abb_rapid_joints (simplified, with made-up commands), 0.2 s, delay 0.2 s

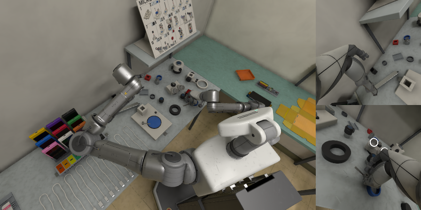R joints 31 50 -51 139 22 -84 59, 519 -153 24, 5 1 -100, 95 30 5, 20, tips 16 32 134, 25 69 136, 7 68 135, -11 43 72. L joints 56 66 -26 126 65 -100 59, 609 289 281, 0 0 -100, -100 0 0, 104, tips 9 10 133, 26 -112 135, 7 -113 135, -11 -43 71. Torso joints 682. Base. Camera -1 379 995, 49 -25 -83, -36 -93 7
T_ROB_R: MoveAbsJ [30.7,50.1,-50.9,138.6,22.3,-83.7,59.2], v10, fine, tool0;
T_ROB_R: g_MoveTo 20.3;
T_ROB_R: Set_thumb [15.6,32.2,133.9];
T_ROB_R: Set_index [25.3,69.0,135.6];
T_ROB_R: Set_middle [7.0,68.4,135.3];
T_ROB_R: Set_ring [-10.6,43.3,71.5];
T_ROB_L: MoveAbsJ [56.2,65.7,-26.4,126.0,64.9,-99.5,59.1], v10, fine, tool0;
T_ROB_L: g_MoveTo 103.7;
T_ROB_L: Set_thumb [8.7,10.1,133.0];
T_ROB_L: Set_index [25.9,-112.4,134.9];
T_ROB_L: Set_middle [6.5,-112.6,135.3];
T_ROB_L: Set_ring [-10.7,-43.1,71.3];
Set_torso [682.1];
Set_base [0.0,0.0,0.0];

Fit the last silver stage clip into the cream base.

T_ROB_R: MoveAbsJ [30.0,49.8,-51.4,137.9,21.1,-82.9,59.0], v20, fine, tool0;
T_ROB_R: g_MoveTo 7.9;
T_ROB_R: Set_thumb [15.9,37.4,134.9];
T_ROB_R: Set_index [25.3,61.4,135.6];
T_ROB_R: Set_middle [7.0,60.6,135.3];
T_ROB_R: Set_ring [-10.6,43.3,71.6];
T_ROB_L: Set_thumb [8.8,9.9,133.1];
T_ROB_L: Set_index [25.9,-112.5,134.8];
T_ROB_L: Set_ring [-10.7,-43.1,71.1];
